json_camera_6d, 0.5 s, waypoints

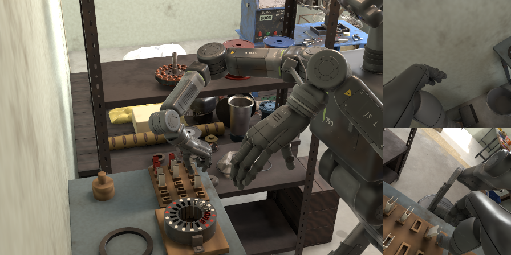R 19 133 1527, 0 87 50, 97 -13 21, 13, tips 15 27 124, 15 67 125, 7 44 74, -10 40 66, -21 39 59. L 137 82 918, 0 86 50, 94 -17 29, 96, tips 15 12 123, 21 -106 124, 4 -106 125, -13 -107 122, -28 -104 102. Camera 964, 0 -86 -50
{"right": {"position": [0.019, 0.133, 1.527], "rotation": [-0.246, -0.486, 0.839, 0.969, -0.126, 0.212], "gripper": 0.013, "thumb": [0.015, 0.027, 0.124], "index": [0.015, 0.067, 0.125], "middle": [0.007, 0.044, 0.074], "ring": [-0.010, 0.040, 0.066], "little": [-0.021, 0.039, 0.059]}, "left": {"position": [0.137, 0.082, 0.918], "rotation": [-0.339, -0.471, 0.814, 0.941, -0.173, 0.291], "gripper": 0.096, "thumb": [0.015, 0.012, 0.123], "index": [0.021, -0.106, 0.124], "middle": [0.004, -0.106, 0.125], "ring": [-0.013, -0.107, 0.122], "little": [-0.028, -0.104, 0.102]}}

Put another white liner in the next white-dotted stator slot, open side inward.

{"right": {"position": [0.020, 0.155, 1.540], "rotation": [-0.246, -0.486, 0.839, 0.969, -0.126, 0.212], "gripper": 0.007, "thumb": [0.015, 0.031, 0.124], "index": [0.015, 0.063, 0.125], "middle": [0.006, 0.044, 0.074], "ring": [-0.010, 0.040, 0.066], "little": [-0.021, 0.039, 0.059]}, "left": {"position": [0.137, 0.082, 0.917], "rotation": [-0.336, -0.471, 0.816, 0.942, -0.171, 0.289], "gripper": 0.096, "thumb": [0.015, 0.012, 0.123], "index": [0.021, -0.106, 0.124], "middle": [0.004, -0.106, 0.125], "ring": [-0.013, -0.107, 0.122], "little": [-0.028, -0.104, 0.102]}}
